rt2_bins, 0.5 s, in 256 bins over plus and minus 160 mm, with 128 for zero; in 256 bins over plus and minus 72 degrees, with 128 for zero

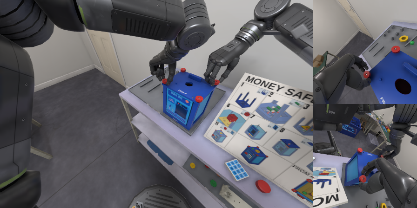R 544 -138 224, 0 -1 -100, -45 89 -1, 26, tips 15 26 125, 23 67 126, 6 67 125, -9 40 66, -21 39 59. L 526 63 220, -1 -1 -100, -68 -73 1, 27, tips 15 -26 124, 24 -67 125, 7 -68 126, -10 -40 66, -21 -39 59. Base. Head 12 38. Camera 157 16 470, 67 16 -73, 20 -98 -3

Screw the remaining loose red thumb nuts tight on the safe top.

0 129 128 129 128 128 125 204 129 133 127 128 124 127 128 125 128 128 128 128 128 128 128 128 128 128 127 128 125 243 128 122 127 128 131 128 128 133 127 128 128 128 128 128 128 128 128 128 128 128
